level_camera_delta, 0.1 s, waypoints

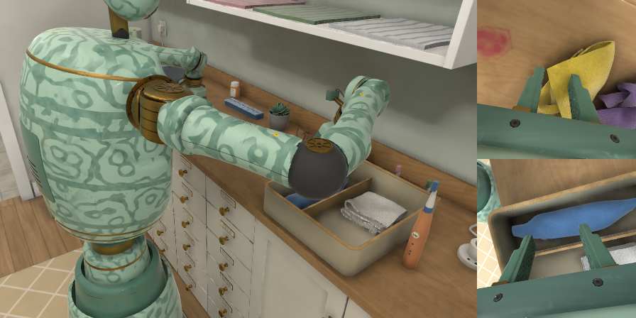R 223 443 801, -24 90 36, 83 -1 56, 57. L -162 541 1292, -10 99 11, -65 -15 75, 32. Base. Camera 600, 2 49 87, 100 -3 0

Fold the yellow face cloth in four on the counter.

R462494527515501511503 L500509501500500500500 B500500500
